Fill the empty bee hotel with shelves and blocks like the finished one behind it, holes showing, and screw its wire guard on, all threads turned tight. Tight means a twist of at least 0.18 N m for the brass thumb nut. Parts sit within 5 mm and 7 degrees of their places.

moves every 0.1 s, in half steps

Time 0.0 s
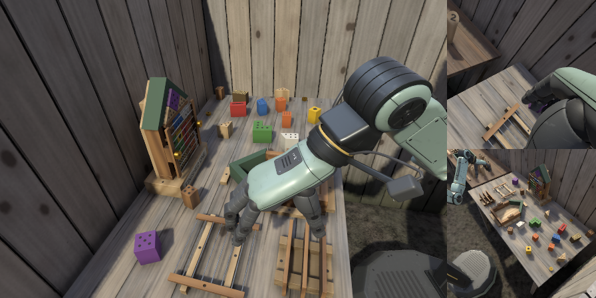C537 R512594315500600500400500501115t519487648i527625649m505626650r484626645e610584344

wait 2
Ri501500500m501500500r500488501
Ri502500500m502500500r500451492
Ri503500500m502500500r502430465
Rm502500500r503439438
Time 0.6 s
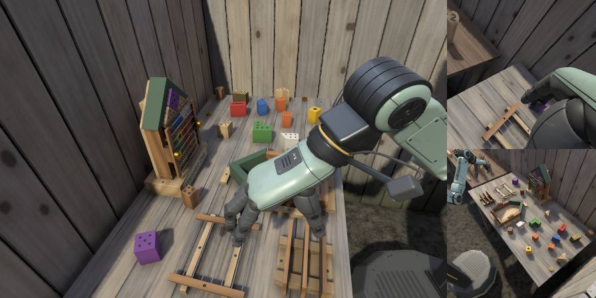C537 R512594315500600500400500501115t519487648i529625649m507626650r483577636e610584344

Rr504471444
hold
hold
R502502501i500499500
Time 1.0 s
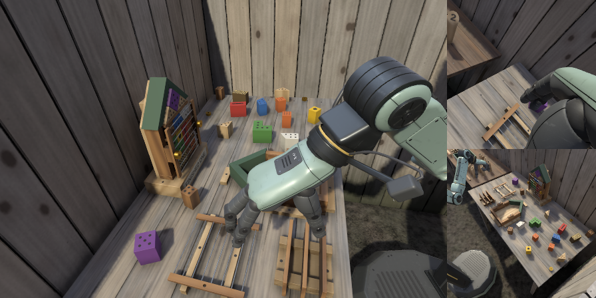C537 R512594315500600500400500501115t519487647i530625649m508626650r487548581e610584344

R504512508500502500500t500504501i500494501m500496500r500500499
R508524516500506500500t500507501i500491501m500493500
R514542525500510500500t500510501i500489500m500490500
R519558534500514500500t500510500i500489500m500489500
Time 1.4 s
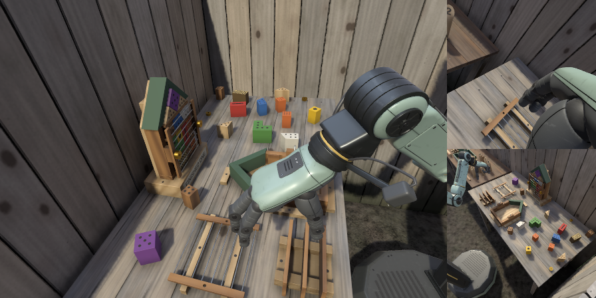C537 R513598317500600500400500504107t520492649i530617650m508621650r487548580e614586346

R527576545500516500500t500510500i500489500m500489500
R529586552500518500500t500511500i500490500m500489500
R529590552500520500500t500511500i500489500m500489500
R527588550500520500500t500511500i501489500m500489500
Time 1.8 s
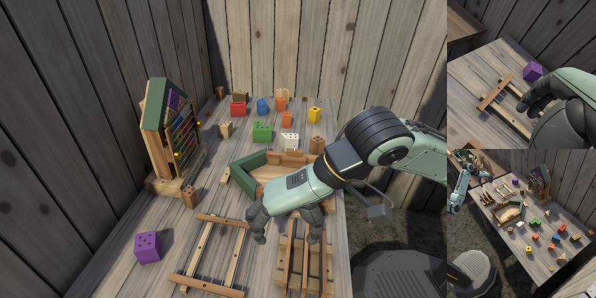C537 R519615327500600500401500517081t520505649i530603650m508607650r487548580e626593352

R523580542500516500500t500511500i501489500m500489500
R519566532500512500500t500510500i500489500m500489500
R511548518500508500500t500510500i500489500m500489500
R506532509t500509500i500489500m500489500
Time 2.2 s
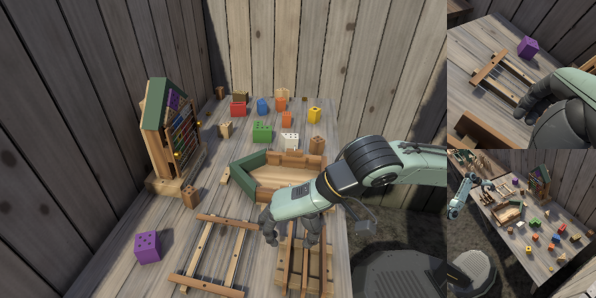C537 R524632336501600499404501528051t520520649i531588650m508591650r487548580e634597355

R502516504t500509500i500489500m500489500
Rt500510500i500494500m500489500
Rt500510500i500495500m500495500
Rt500502500i500498500m500499500
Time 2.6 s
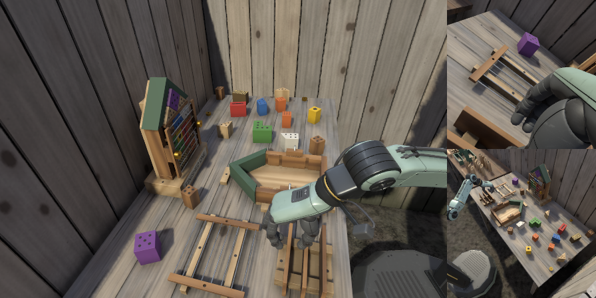C537 R524634336500600499404501528030t520530649i531578650m508579650r487548580e635597356

Rt500507498i499494498m500495498r500500498
Rt500501500i500499500m500498500r499500500
R501502498t500502500i500499500m500499500
R501506498t501511498i499496499m500497499r500500498
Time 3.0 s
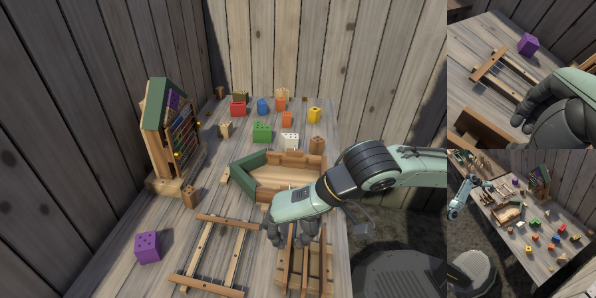C537 R524634336500600499404501528021t520535648i531574650m508576649r486548579e635597356

R501508498t500500501i500501500m501500500r501500500
R500510500t500500501
R500518500m500502501r500500502
R500524500
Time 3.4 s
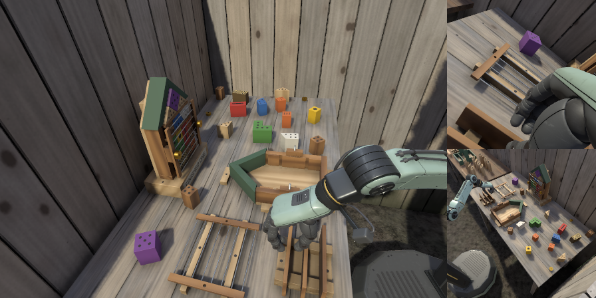C537 R524637336501600499404501528020t520536649i531575650m509576649r487548579e635597356

R500524500
R500518500
R500510500
hold
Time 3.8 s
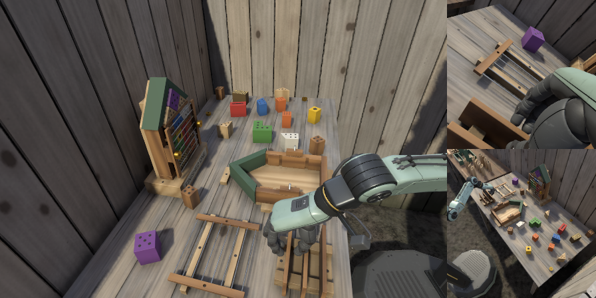C537 R524641336501600499404501528021t520536649i531576650m508576650r487548580e636597356

hold
Rt500504499i500499500m500499500
Rt500507499i500496500m500495500
hold
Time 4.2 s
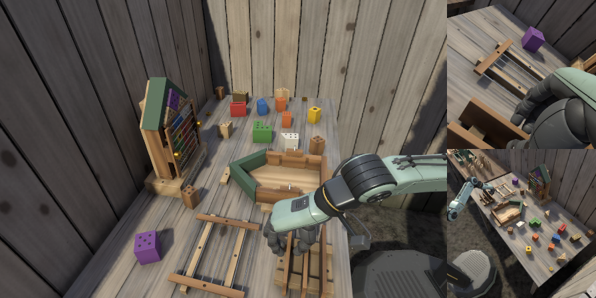C537 R524641336500600499404501528016t520539649i531575650m508575650r487548580e636597356

Ri500495500m500495500
Rt500503500i500495500m500495500
Ri500495500m500495500
Rt499500500i500495500m500495500
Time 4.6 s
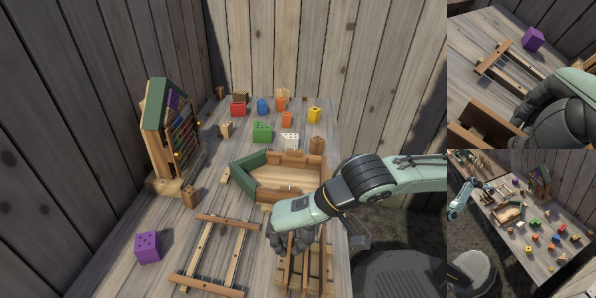C537 R524641336500600499404501528007t520543649i531569650m508569650r487548580e636597356

Rt500503499i500498499m500499499r500500499
Rt501513496i499495498m500496497r500500497
Rt502522492i498492496m499493495r500500496
Rt502522491i498491496m499491495
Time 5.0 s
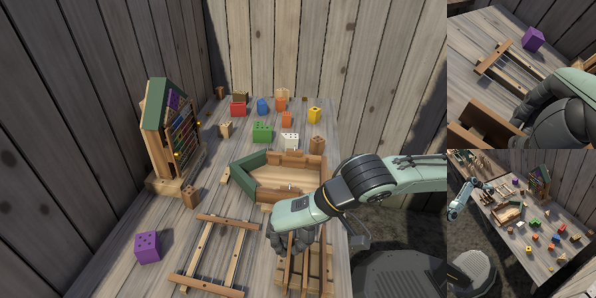C537 R524641336500600499404501528004t520545648i531568650m508568649r487549577e636597356

Rt502521492i498489496m499490496r500500496
hold
Rr500500497
Rr500501497
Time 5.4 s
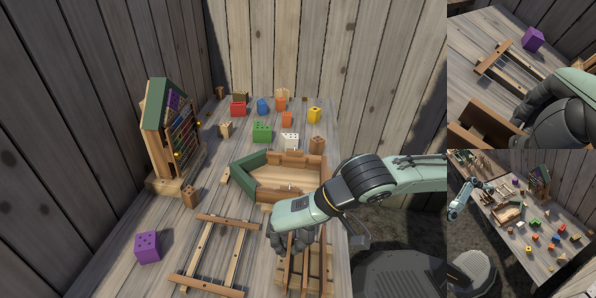C537 R524641336500600499404501528003t520545648i531568650m508568650r487549573e636597356

R500496500
R500484500r500501497
R500466500
R501442506r500501497
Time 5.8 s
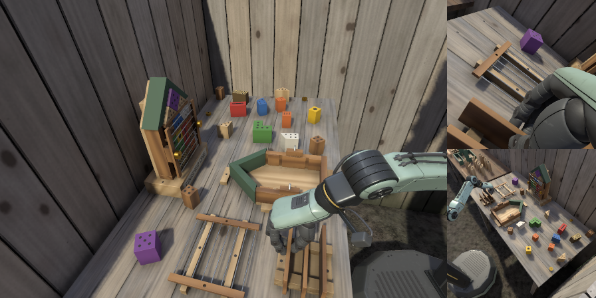C537 R524638336500600499404500528003t520545648i531568650m508568650r487550570e635597356

R498424516
R497424545501502498500
R494434575r500501499
R492452601503502500500
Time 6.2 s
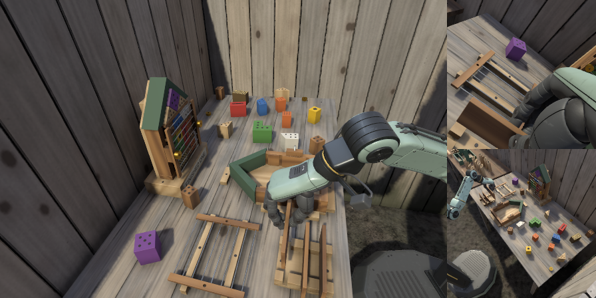C537 R523622345501600500404501529003t520545648i531568650m508568650r487551568e632596357

R492468614
R492484618504502498500
R492492618
R492498618504502501500
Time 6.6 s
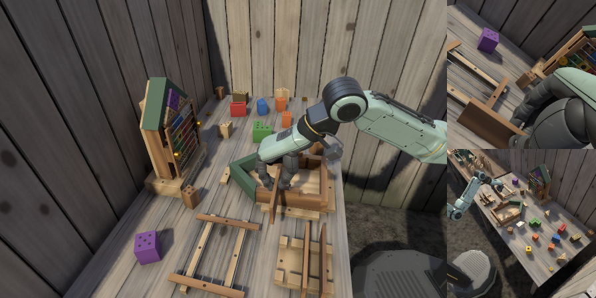C537 R521618368501600502405501530003t520545648i531568650m508568650r487551567e629595365

R492500621
R493504620504502501500
R494508615
R492514601504502501500
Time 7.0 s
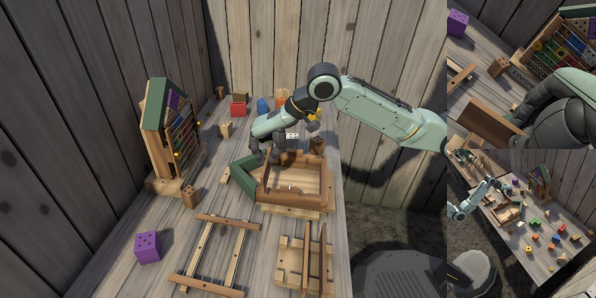C537 R519619398501600504405500531003t520545648i531568650m508568650r487551567e626594373

R495518581
R497522550
R499524524
R500514507
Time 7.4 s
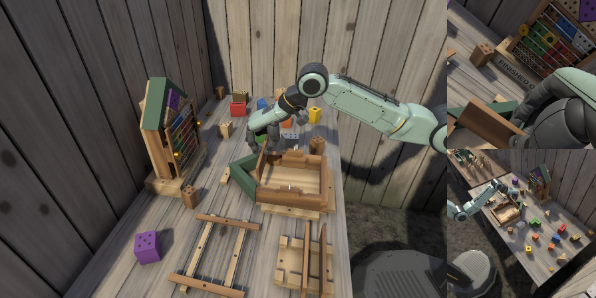C537 R518623410501600505405499531003t520545648i531568650m508568650r487551567e625593377

R500504500
hold
hold
hold
R498502499502498501500
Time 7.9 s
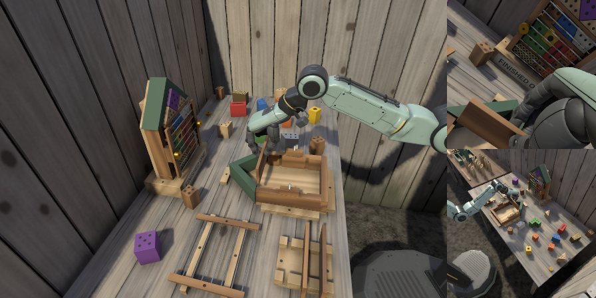C537 R518624410500600505405499532003t520545648i531568650m508568650r487551567e626593377

R500504497502494504500
R501504498t503520493i497489496
R500502500
R500502500
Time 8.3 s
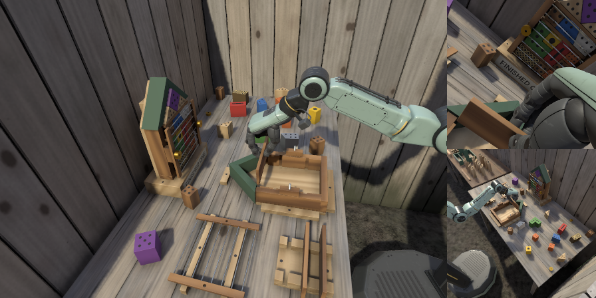C537 R518625410499600506404497529003t520545648i530568650m508568650r487551567e627594377

R498504499
R500508500
R500508500
R500508500
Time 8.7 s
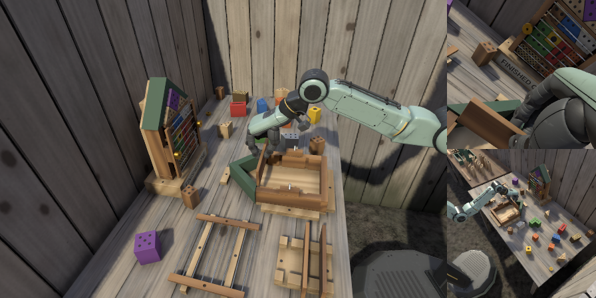C537 R518626410499600506404497529003t520546648i530568650m508568650r487551567e627594376

R500508500
R500510500499500502500
R500508500
R502506501496500502500
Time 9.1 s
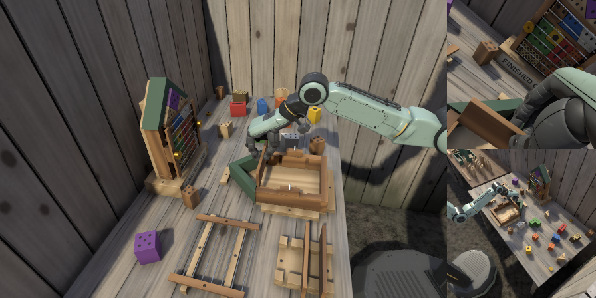C537 R518628410498600505404497529003t520546648i530568650m508568650r487551567e628594376

R500506503496500502500
R502506504496500502500
R502506504496500502500
R500504503497500500500
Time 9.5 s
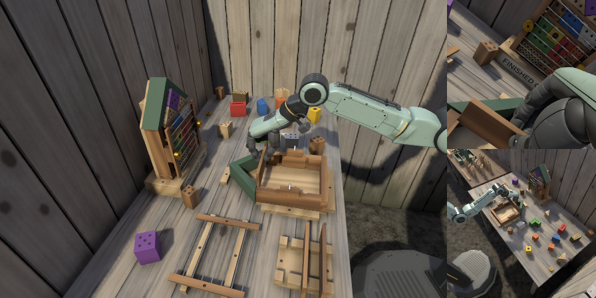C537 R518630411497600502404496529003t520546648i530568650m508568650r487551567e629594377

hold
hold
hold
R501512498
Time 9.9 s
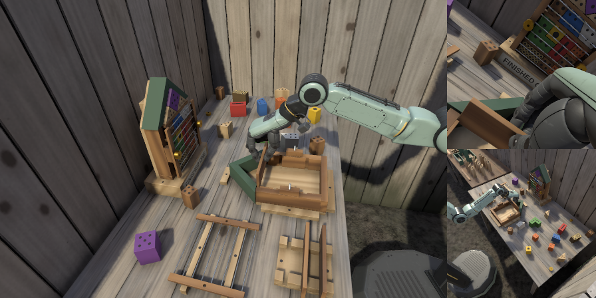C537 R518630411497600502404496529003t520546648i530568650m508568650r487551567e628594377

R501526498
R500536500
R500540500499500502500
R500534500
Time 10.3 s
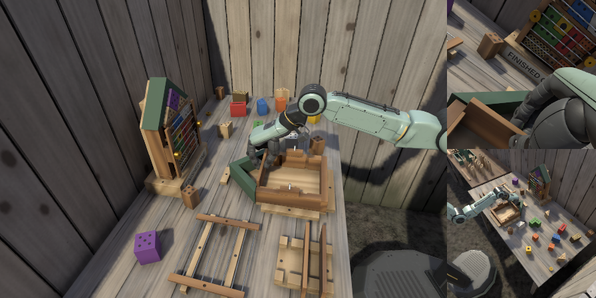C537 R518638411497600501404497529003t519546648i530568650m508568650r487551567e630595377

R501524498t502515495i499491497m500492496
R501512498500500500500t501505499i500497499m500497499
R500504500t500499500i500501500m500501500
hold
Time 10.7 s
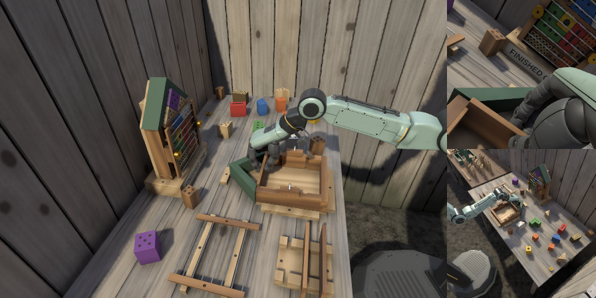C537 R518640411496600501404496529006t519544648i530569650m508569650r487551567e630595377

Ri499501500m500501500
Rt500500499i500501500m500501500
Rt500497500i500503500m500503500
Rt500496500i500504500m500505500
Rm500504500r500500501
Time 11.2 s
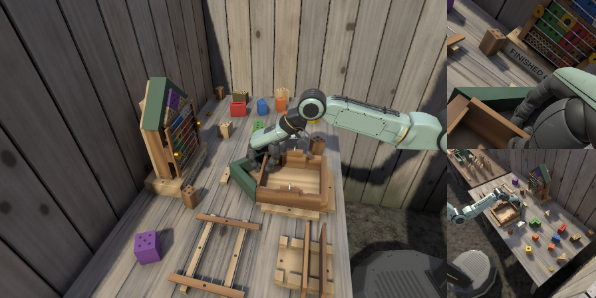C537 R518641411496600501404496529012t519541648i530572650m508572650r487551567e630595377

Ri500502500m500502500r500498506
Rr500499506
Rt500499501i501500500r500499506
Rr500499506
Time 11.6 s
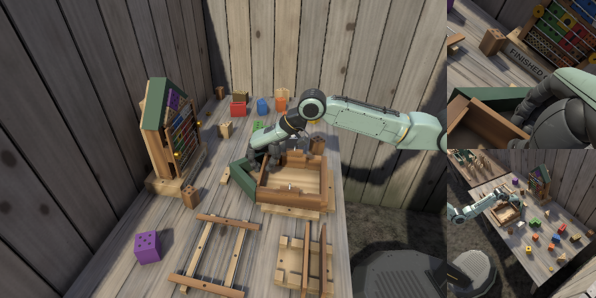C537 R518641411496600501404496529016t519539648i530574650m508574650r487550574e630595377

Rr500499505
Rr500499504
R500498500
R500484500
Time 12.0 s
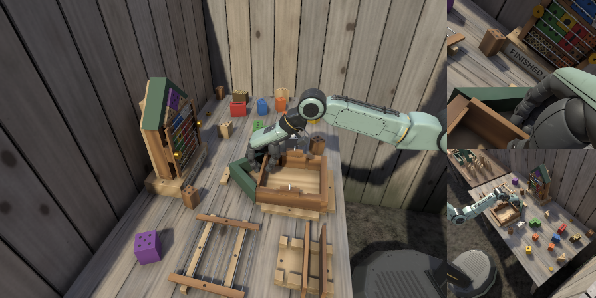C537 R518640411496600501404496529016t519539649i531574650m508574650r487549579e630595377

R500468497t500499500i500501500r500500501
R502458487t500497500i500502500m500502500
R506456469
R513466440
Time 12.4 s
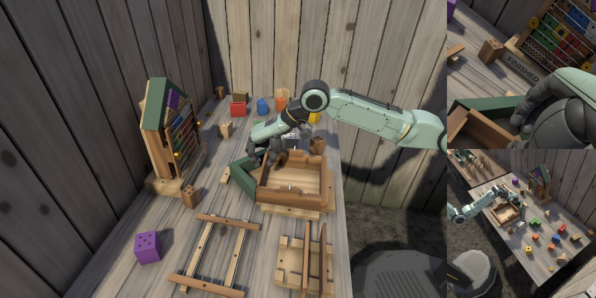C537 R518632408496600501404496529020t519536649i531575650m508576650r487549580e630595376

R516476412500500497500
R520486393
R522490384
R522496380497500498500
